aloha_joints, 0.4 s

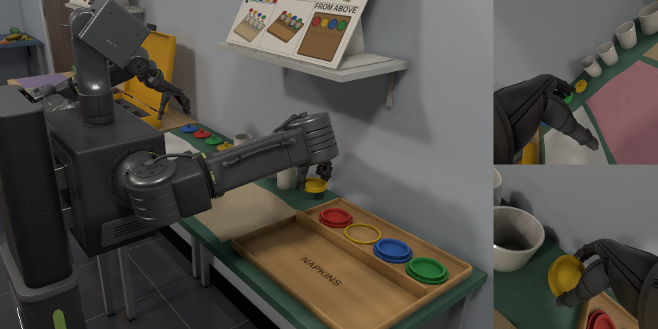R joints 101 16 -114 82 66 -58 78, 626 -21 52, 0 0 -100, 100 1 0, 69, tips 12 -2 105, 20 80 106, 5 80 105, -8 36 47, -18 35 43. L joints 134 98 -111 124 81 -79 27, 415 405 182, 0 0 -100, -100 0 0, 81, tips 13 10 103, 18 -89 104, 3 -90 105, -11 -90 102, -24 -88 86. Torso joints 607. Base. Camera -224 -891 645, 53 74 -41, 81 -58 0
[2.343, 1.713, -1.944, 2.159, 1.416, -1.375, 0.465, 1.00, 0.013, 0.010, 0.103, 0.018, -0.089, 0.104, 0.003, -0.090, 0.105, -0.011, -0.090, 0.102, -0.024, -0.088, 0.086, 1.770, 0.273, -1.987, 1.430, 1.145, -1.012, 1.368, 0.86, 0.012, -0.002, 0.105, 0.020, 0.080, 0.106, 0.005, 0.080, 0.105, -0.008, 0.036, 0.047, -0.018, 0.035, 0.043, 0.607, 0.000, 0.000, 0.000]

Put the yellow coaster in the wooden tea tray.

[2.342, 1.713, -1.945, 2.161, 1.414, -1.374, 0.466, 1.00, 0.013, 0.010, 0.103, 0.018, -0.089, 0.104, 0.003, -0.090, 0.105, -0.011, -0.090, 0.102, -0.024, -0.088, 0.086, 1.815, 0.415, -2.000, 1.552, 1.149, -1.008, 1.344, 0.67, 0.013, 0.010, 0.106, 0.020, 0.075, 0.107, 0.005, 0.073, 0.105, -0.008, 0.036, 0.047, -0.018, 0.035, 0.043, 0.607, 0.000, 0.000, 0.000]
